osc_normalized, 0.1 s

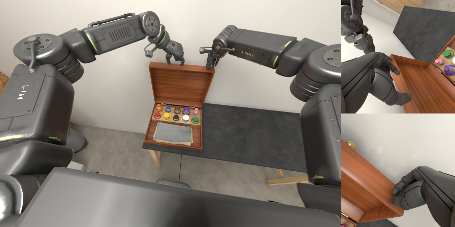R 708 -114 1209, 0 0 -100, 100 -1 0, 4, tips 12 31 104, 18 48 106, 3 48 105, -11 49 102, -23 50 92. L 636 58 1260, 38 0 -93, 1 100 0, 28, tips 13 -11 104, 13 -67 106, 5 -37 63, -8 -34 56, -18 -33 50. Base. Head 8 55. Camera 126 11 1574, 56 8 -82, 14 -99 0

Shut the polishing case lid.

[-0.035, -0.001, 0.003, 0.000, 0.000, 0.000, 0.75, 0.000, 0.000, 0.000, 0.000, 0.000, 0.000, 0.000, 0.000, 0.000, 0.000, 0.000, 0.000, 0.000, 0.000, 0.000, 0.000, 0.000, 0.000, 0.000, 0.000, 0.000, 0.30, 0.000, 0.000, 0.000, 0.000, 0.000, 0.000, 0.000, 0.000, 0.000, 0.000, 0.000, 0.000, 0.000, 0.000, 0.000, 0.000, 0.000, 0.000, 0.000, 0.000]
